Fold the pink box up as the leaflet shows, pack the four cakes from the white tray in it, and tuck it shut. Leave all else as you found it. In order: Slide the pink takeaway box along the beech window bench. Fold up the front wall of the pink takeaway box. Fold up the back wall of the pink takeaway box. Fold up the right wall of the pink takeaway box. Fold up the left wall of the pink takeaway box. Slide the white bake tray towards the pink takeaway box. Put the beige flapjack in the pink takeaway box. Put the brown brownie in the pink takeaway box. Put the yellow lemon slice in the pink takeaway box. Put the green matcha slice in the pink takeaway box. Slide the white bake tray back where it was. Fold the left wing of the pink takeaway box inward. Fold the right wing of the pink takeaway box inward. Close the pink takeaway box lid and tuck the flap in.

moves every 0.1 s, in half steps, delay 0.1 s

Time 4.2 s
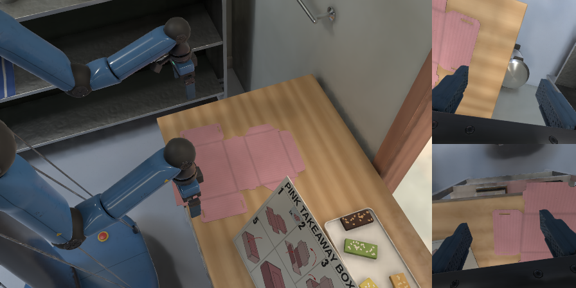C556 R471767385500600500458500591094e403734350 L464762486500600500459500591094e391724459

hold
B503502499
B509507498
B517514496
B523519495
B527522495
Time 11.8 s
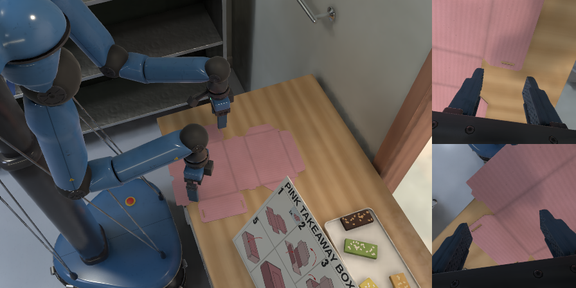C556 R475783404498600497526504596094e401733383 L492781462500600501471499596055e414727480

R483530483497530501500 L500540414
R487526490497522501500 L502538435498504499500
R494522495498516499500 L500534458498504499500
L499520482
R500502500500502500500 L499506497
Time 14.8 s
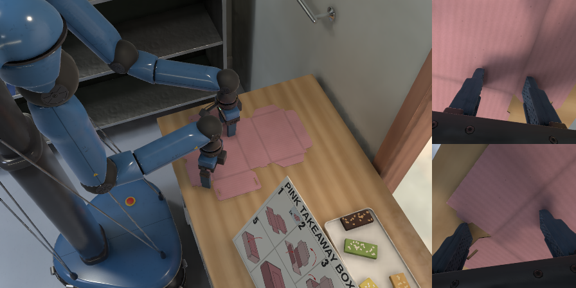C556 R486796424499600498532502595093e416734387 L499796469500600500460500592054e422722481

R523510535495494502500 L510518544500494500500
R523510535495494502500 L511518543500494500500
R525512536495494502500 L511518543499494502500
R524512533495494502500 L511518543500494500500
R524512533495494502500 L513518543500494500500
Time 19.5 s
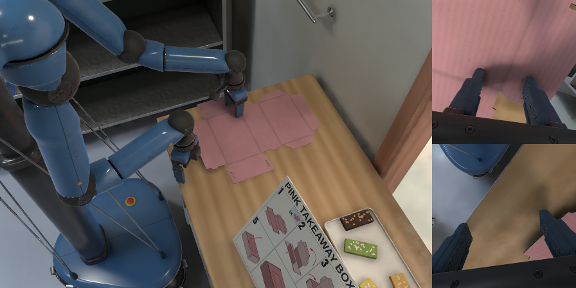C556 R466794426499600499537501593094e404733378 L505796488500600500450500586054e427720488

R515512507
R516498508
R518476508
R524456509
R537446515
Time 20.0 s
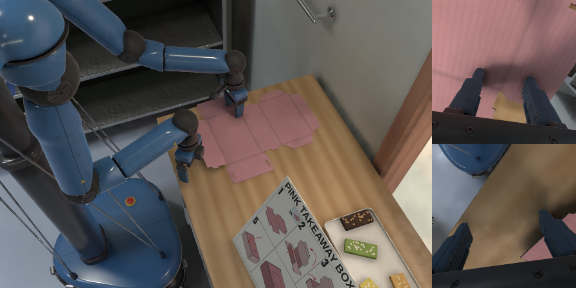C556 R469792427499600499537502593093e406733379 L505796488501600500449500586054e427720488

R552448520
R563460525
R569476527
R570496526
R566512524
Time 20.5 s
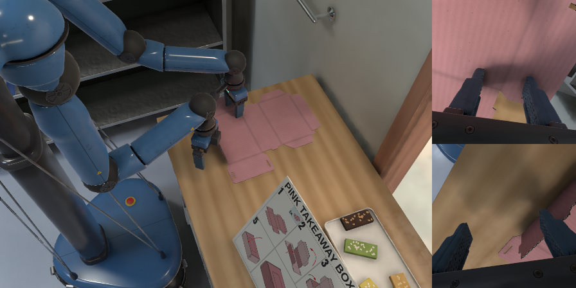C556 R484782432499600499537501593094e417734388 L505796488501600500449500586054e427720488

R556522522
R542522515
R507482503501496494500
R479438497501492487500 L495512502
R486440507504484482500 L495496502
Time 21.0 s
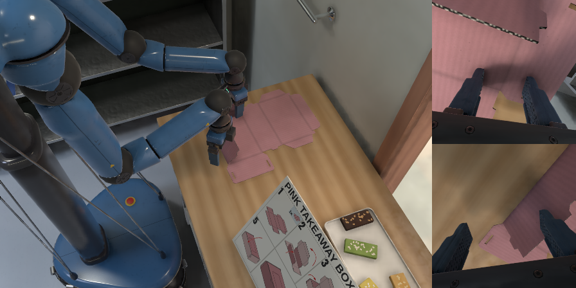C556 R492781435502600499535500594094e426734393 L505796488500600500450500586054e427720488

R509466519503476479500 L497480505
R526490530501472478500 L520474529501510498500
R536504537501468483500 L537482553501518498500
R542512542500466487500 L542494561501518498500
R548518544498466490500 L540504561501518498500
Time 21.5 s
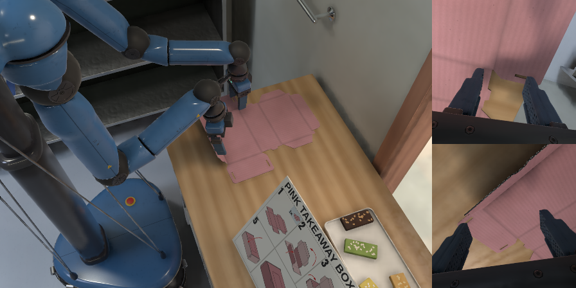C556 R497775442519598504509494599094e423734392 L510792496501600500458500591055e430718490

R546524543497464492500 L530516545501514498500
R544532543496464494500 L517520525501508498500
R541548541494466495500 L505514509
R536562537495468496500 L501504503
R523560522498474495500
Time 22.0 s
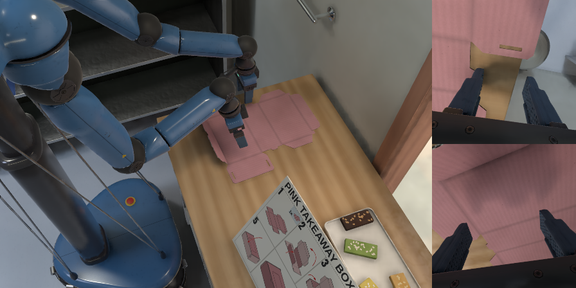C556 R510786454523597507476499597094e432732400 L515796504502600501466500594055e439710495

R511552510500484496500
R501542503
R498530499
R498514499
R499514497500500500500
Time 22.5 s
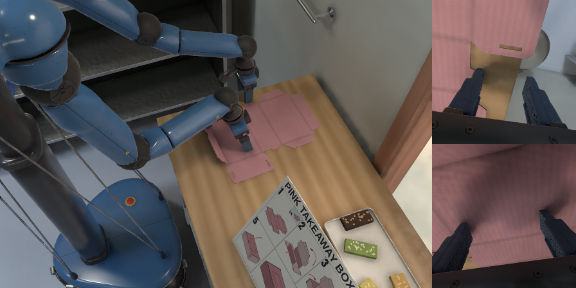C556 R512796457525597509466500594094e435731402 L515796504502600501466500594055e439710495

hold
hold
hold
hold
L504502500
hold
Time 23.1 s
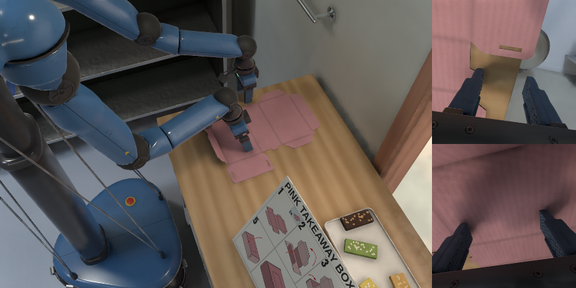C556 R512796457525596509466500594094e435731402 L515796504502600501466500594055e439710495

hold
L502502501
hold
L502502501
L503506499500498500500
L503510497500496500500
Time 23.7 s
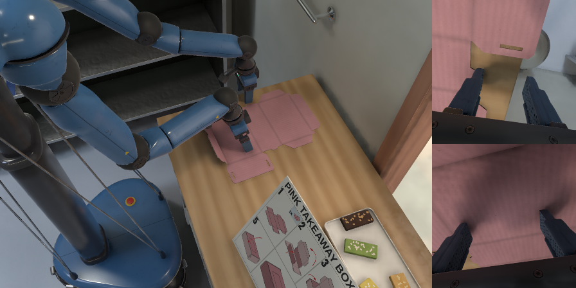C556 R512796457525596509466500594094e435731402 L515796504502600501466500594055e440709495

L505508494
L507506490500498500500
L507504490
L506502492
L506496492502500492500
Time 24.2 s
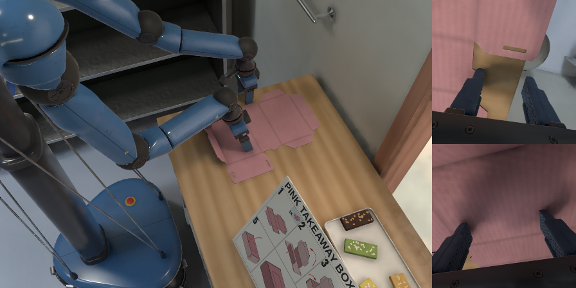C556 R512796457525596509466500594094e435731402 L516797503502600501463500593053e442708495

L504486491506500483500
L498478490509500476500
L494472489510500469500
L489470486512502466500
L483470483512502466500
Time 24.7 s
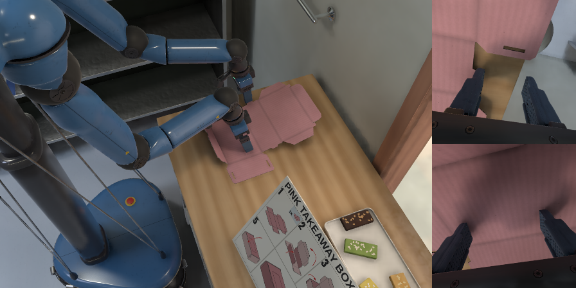C556 R512796456525597509466500594094e435731402 L515793503519598509463499593053e426721492

L480476482510502465500
L475480482511504467500
L472486480508504477500
L470492479503504488500
L470500479
